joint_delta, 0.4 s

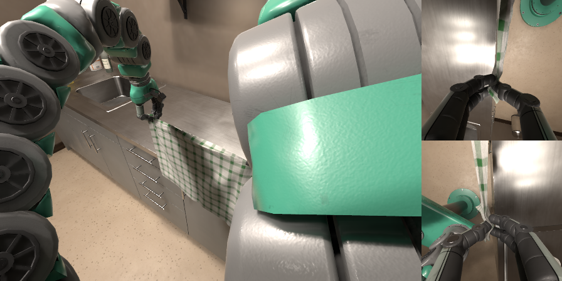R joints 24 -8 -13 28 27 30 21, 326 -253 240, 10 -2 -99, 59 -80 7, 0, tips 0 -8 144, 12 3 146, -12 3 145. L joints -52 8 17 11 -33 31 -27, 638 -22 239, 21 -8 -98, -57 80 -19, 0, tips 0 7 144, 12 -2 145, -12 -3 146. Camera 31 -28 593, 74 -25 -63, -32 -95 0

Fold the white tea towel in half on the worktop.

R434521481537534454479501t500535473i500470480m500473481 L494537518487530513466500t500465473i500527482m500529480
